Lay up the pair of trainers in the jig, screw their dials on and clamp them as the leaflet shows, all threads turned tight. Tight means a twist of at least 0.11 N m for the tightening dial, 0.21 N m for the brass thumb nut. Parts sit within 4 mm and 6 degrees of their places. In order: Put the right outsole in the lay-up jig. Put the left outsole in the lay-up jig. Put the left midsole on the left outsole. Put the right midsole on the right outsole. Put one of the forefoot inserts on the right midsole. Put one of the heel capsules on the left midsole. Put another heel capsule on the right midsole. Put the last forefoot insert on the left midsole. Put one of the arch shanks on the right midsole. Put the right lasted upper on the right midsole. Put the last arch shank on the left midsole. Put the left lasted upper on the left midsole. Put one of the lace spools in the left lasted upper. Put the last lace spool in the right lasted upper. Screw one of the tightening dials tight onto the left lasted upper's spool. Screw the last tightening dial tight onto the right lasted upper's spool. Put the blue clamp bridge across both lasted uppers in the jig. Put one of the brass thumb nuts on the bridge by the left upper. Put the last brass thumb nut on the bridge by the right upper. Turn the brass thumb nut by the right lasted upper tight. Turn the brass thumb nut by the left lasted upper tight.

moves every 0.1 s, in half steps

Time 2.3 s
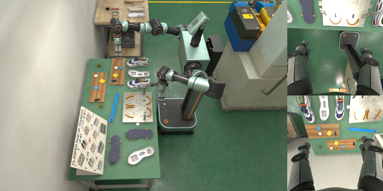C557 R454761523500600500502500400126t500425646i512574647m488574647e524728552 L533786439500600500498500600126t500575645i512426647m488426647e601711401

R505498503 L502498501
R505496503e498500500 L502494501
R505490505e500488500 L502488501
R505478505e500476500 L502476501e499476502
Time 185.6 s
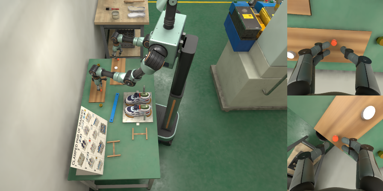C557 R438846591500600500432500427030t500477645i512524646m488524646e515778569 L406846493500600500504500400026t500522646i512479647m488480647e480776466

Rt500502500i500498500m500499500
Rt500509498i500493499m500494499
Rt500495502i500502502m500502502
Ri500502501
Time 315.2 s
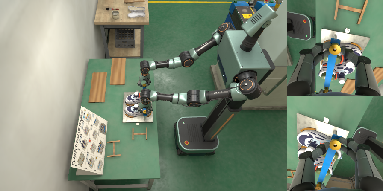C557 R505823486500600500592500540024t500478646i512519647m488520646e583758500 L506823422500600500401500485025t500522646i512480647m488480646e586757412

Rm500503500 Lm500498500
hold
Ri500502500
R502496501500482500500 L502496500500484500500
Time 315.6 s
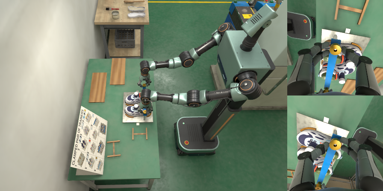C557 R505823485500600500592500540029t500476646i512521647m488522646e583758500 L507823422501600500401501485029t500524646i512478647m488478646e586757412

R502496501500452500500 L502496500500454500500
R504498499500424500500 L504498499500424500500
R504498499500404500500 L506498499500402500500m500499500
R506496499500392502500 L506498499500392500500
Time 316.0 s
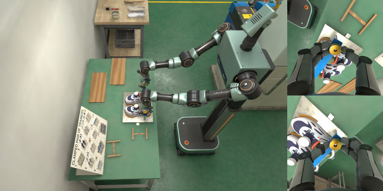C557 R505823485501600500562500578029t500476646i512523647m488522646e583757500 L507823422501600500420501440029t500524646i512477647m488478646e586757412

R506496499500388502500 L504496499498388500500
R506498501500390500500 L506496499500390500500
R504498501500386500500 L504496499500386500500
R504498501500386500500 L506498499500386500500
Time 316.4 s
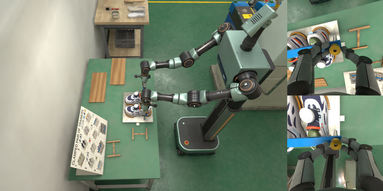C557 R505823485500600500487500599029t500476646i512523647m488522646e584758500 L507823421500600500487500401030t500524646i512477647m488477646e586758412

R504498501500388500500 L504498501500388500500
R504496501500386500500 L506498501500386500500
R505496503500386500500 L504498501500386500500
R504498501500386500500 L504498501500386500500
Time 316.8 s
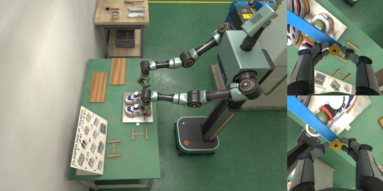C557 R505823485500600500419500558029t500476646i512523647m488522646e584759500 L507823421500600500563500423030t500524646i512477647m488477646e587758412

R504498501500388500500 L504496501500388500500
R504496501500386500500 L504496501500388500500
R505496503500390500500 L504498501500390500500
R502498501500388500500 L504498501500386500500
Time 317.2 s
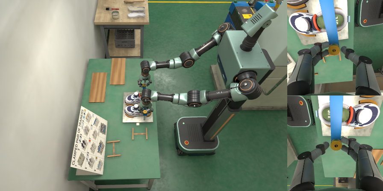C557 R505823486500600500402500482029t500476646i512523647m488522646e584759500 L507823422500600500600500492030t500524646i512477647m488477646e587758412

R502498501500388500500 L504496501500388500500
R502496501500388500500 L502496501500390500500
R502496501500390500500 L502498501500390500500
R502498501500386500500 L502498501500386500500
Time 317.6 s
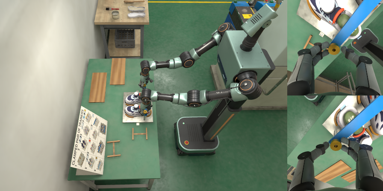C557 R505823486500600500445500416029t500476646i512523647m488523646e584759500 L507823422500600500574500567030t500524646i512477647m488477647e586758412

R502498501500388500500 L502498501500388500500
R502498501500386500500 L502496500500386500500
R502496500500388500500 L502496500500388500500
R502496500500398500500 L504498499500396500500
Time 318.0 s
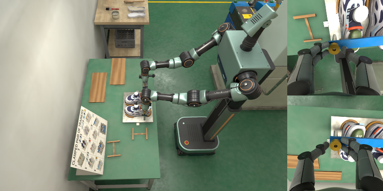C557 R505823486500600500523500403029t500476646i512523647m488523646e584758500 L507823422501600500503500600030t500524646i512477647m488477647e586757412

R502496500500410500500 L504498499500410500500
R504498499500436500500 L504498499500436500500
R504498499500468500500 L502496500498468500500
hold
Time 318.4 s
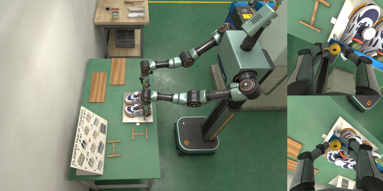C557 R505823486500600500565500424029t500476646i512523647m488523646e583758500 L507823422500600500457500590030t500524646i512477647m488477647e586757412

hold
hold
Rt500505500i500494500m500495500 Lt500494499i500506499m500505500
hold
Rt500506500 Lt500494500i500505500m500505500
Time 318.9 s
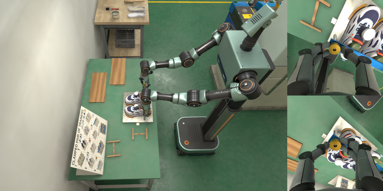C557 R505823486500600500565500424024t500478646i512519647m488520647e583758500 L507823422500600500457501590024t500521646i512480647m488480647e586757412

Rt500500499i500494500m500495500 Lt500499500i500499500m500505500
Rt500507497i500495498m500496498 Lm500505500
Rt500520492i500485494m500486495 Lt500493497i500506498m500504498
Rt500532484i500478489m500479490 Lt500480492i500516495m500512495
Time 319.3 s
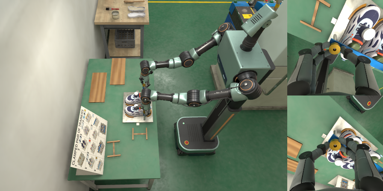C557 R505823486500600500565500424020t500479645i512516646m488517646e583758500 L507823422500600500457501590021t500520645i512480647m488483647e586757412

Rt500534481i500476488m500476489 Lt500478491i500517494m500514494
R504496499500518500500t500533482 L504498499500518500500t500477490i500518494m500516494
R504496499500550500500i500476489 L506498499500550500500t500477489i500520493m500517493
R504496499500582500500m500475489 L506498499502582501500t500476489
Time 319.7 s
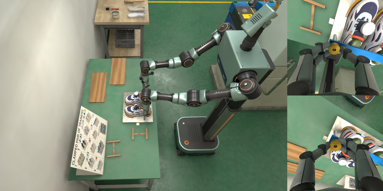C557 R505823486501600500545500411018t500481645i512515646m488518646e583758500 L507823422500600500479501598019t500518645i512480647m488484646e586757413

R504496499500606500500 L506498499502606501500t500476488i500521492m500518492
R504496499500616502500 L506498499500616500500t500475488
R504496499502622500500 L504498499500624500500t500475487i500522491m500519492
R506496501502622500500 L504498499500624500500t500472485i500524490m500521491
